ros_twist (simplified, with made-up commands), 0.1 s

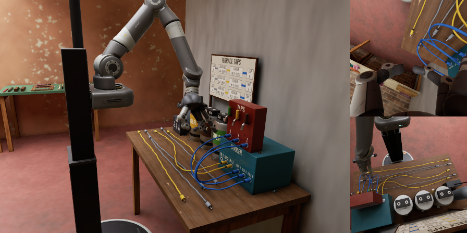R 376 -293 313, -20 -45 -87, 93 19 -31, 18, tips 0 -22 158, 30 125 156, 0 20 160, -30 125 156. Base. Camera -150 -1258 696, 40 87 -28, 91 -41 2

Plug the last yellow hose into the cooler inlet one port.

twist: {linear: {x: -0.066, y: -0.047, z: -0.050}, angular: {x: 0.23, y: -0.49, z: -0.35}}
gripper: {position: 0.019}
thumb: {thumb_x: 0.000, thumb_y: 0.000, thumb_z: 0.000}
index: {index_x: 0.000, index_y: 0.000, index_z: 0.000}
middle: {middle_x: 0.000, middle_y: 0.000, middle_z: 0.000}
ring: {ring_x: 0.000, ring_y: 0.000, ring_z: 0.000}
cmd_vel: {linear: {x: 0.000, y: 0.000}, angular: {z: 0.00}}
